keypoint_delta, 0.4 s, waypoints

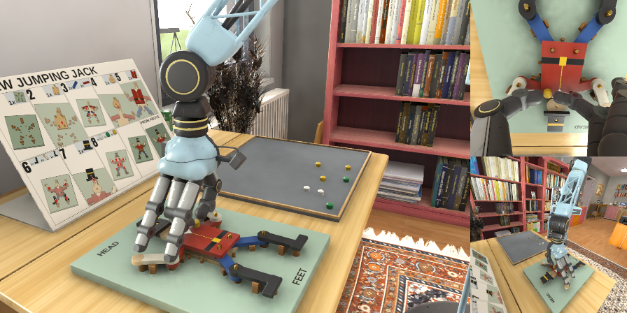R -81 366 623, -1 100 -3, -46 -3 -89, 16, tips 0 -22 158, 30 116 164, 0 18 161, -30 118 163. Base. Camera 421, 0 35 94, 100 1 0

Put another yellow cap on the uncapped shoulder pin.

R536465533502500503495500496t500500500i500508493m500501500r500508493 B500500500
